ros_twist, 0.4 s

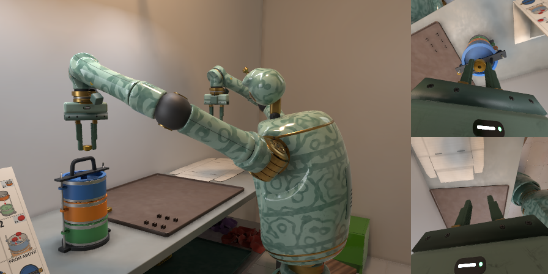R 464 -353 308, -1 0 -100, -100 -1 1, 36. L 578 435 296, -1 1 -100, 69 72 0, 25. Base. Camera -72 1228 462, 35 -93 -14, -94 -35 1

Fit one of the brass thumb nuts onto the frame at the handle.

right_twist: {linear: {x: 0.000, y: 0.000, z: 0.000}, angular: {x: 0.00, y: 0.00, z: 0.00}}
right_gripper: {position: 0.036}
left_twist: {linear: {x: 0.000, y: 0.000, z: 0.000}, angular: {x: 0.00, y: 0.00, z: 0.00}}
left_gripper: {position: 0.015}
cmd_vel: {linear: {x: 0.075, y: 0.119}, angular: {z: 0.008}}
